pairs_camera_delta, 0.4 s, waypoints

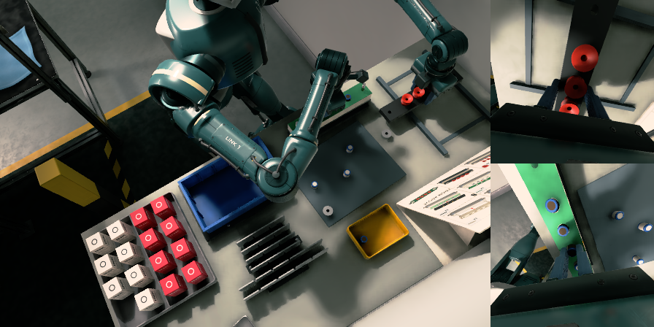R 226 -154 1041, 12 36 92, 37 85 -38, 16. L 514 -204 1068, 13 36 92, 49 79 -38, 48. Base. Camera 1028, -13 -36 -92

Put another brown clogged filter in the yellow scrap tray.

R: position x=+12 y=+39 z=-40 rotation rx=-0.3 ry=-0.4 rz=-1.3 grip=-16 | L: position x=+0 y=-1 z=-1 grip=-10 | base forward=+0 left=+0 turn_left=+0.0
